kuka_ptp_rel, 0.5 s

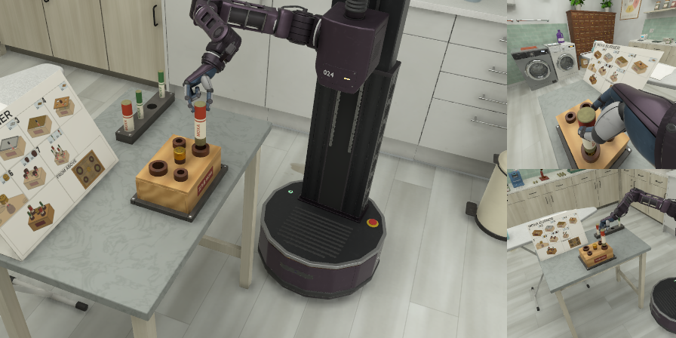R joints 113 57 -102 109 -124 65 -57, 595 -212 230, 50 45 -74, 67 -74 0, 16, tips 13 19 104, 13 56 106, 6 38 53, -8 36 47, -18 35 43. Torso joints 558. Base. Camera 1599 446 996, -70 -34 -63, -47 88 5

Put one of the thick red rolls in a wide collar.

PTP_REL {A1 -1.13, A2 0.49, A3 -0.21, A4 0.16, A5 -0.35, A6 -1.32, A7 -0.20}
GRIP(0.4)
